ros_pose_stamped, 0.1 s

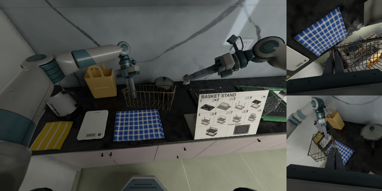R 540 -217 1224, 17 79 -59, 54 -58 -61, 3. L 554 58 1086, -54 -20 -82, -20 -91 35, 5. Base. Head 0 46. Camera 137 -2 1528, 69 0 -72, 0 -100 0
right_pose: {position: {x: 0.5401, y: -0.2171, z: 1.2243}, orientation: {x: -0.865, y: -0.219, z: -0.202, w: 0.403}}
right_gripper: {position: 0.0031}
left_pose: {position: {x: 0.5540, y: 0.0580, z: 1.0862}, orientation: {x: 0.943, y: -0.149, z: -0.261, w: 0.145}}
left_gripper: {position: 0.0054}
base: {forward: 0.0000, left: 0.0000, turn_left: 0.000}
head: {pan: -0.001, tilt: 0.801}

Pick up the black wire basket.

right_pose: {position: {x: 0.5399, y: -0.2171, z: 1.2242}, orientation: {x: -0.865, y: -0.220, z: -0.202, w: 0.403}}
right_gripper: {position: 0.0000}
left_pose: {position: {x: 0.5439, y: 0.0638, z: 1.1007}, orientation: {x: 0.938, y: -0.053, z: -0.304, w: 0.158}}
left_gripper: {position: 0.0000}
base: {forward: -0.0001, left: -0.0001, turn_left: 0.000}
head: {pan: -0.003, tilt: 0.801}
